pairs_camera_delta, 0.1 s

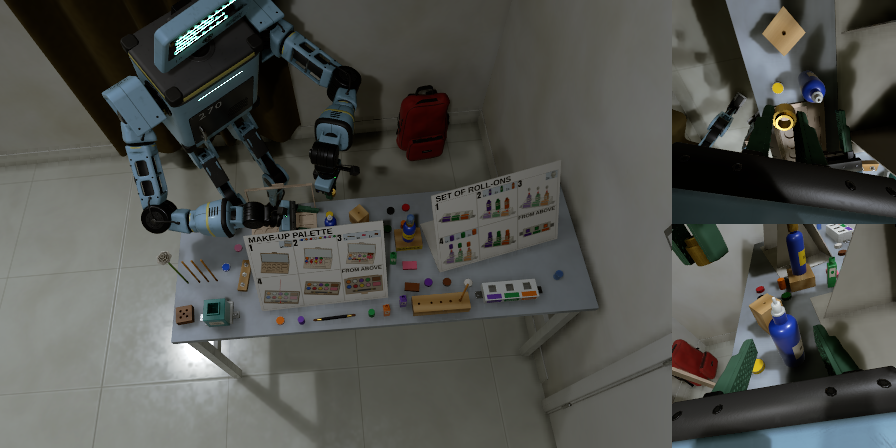R -69 -11 1704, 95 8 29, 6 89 -45, 66. L -16 -105 1647, 8 46 89, -34 85 -41, 24. Base. Camera 1605, -7 -46 -89

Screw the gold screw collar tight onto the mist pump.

R: position x=+3 y=+7 z=+15 rotation rx=-0.6 ry=+4.8 rz=-5.8 | L: position x=-8 y=+24 z=-9 rotation rx=-0.7 ry=-3.8 rz=-7.9 grip=-24 | base forward=+0 left=+0 turn_left=+0.0
